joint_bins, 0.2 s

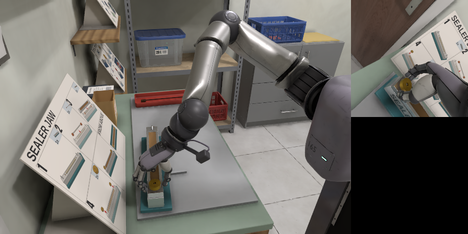R joints 129 31 46 115 70 48 -94, 509 -45 87, 0 0 -100, 100 9 0, 36, tips 13 15 104, 20 64 105, 6 64 105, -8 34 55. Torso joints 707. Base. Camera 525 413 544, -13 -85 -51, -99 16 -1

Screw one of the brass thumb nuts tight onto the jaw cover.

128 128 128 129 127 129 132 90 128 132 128 128 125 128 128 125 128 128 128 128 128 128 128 128
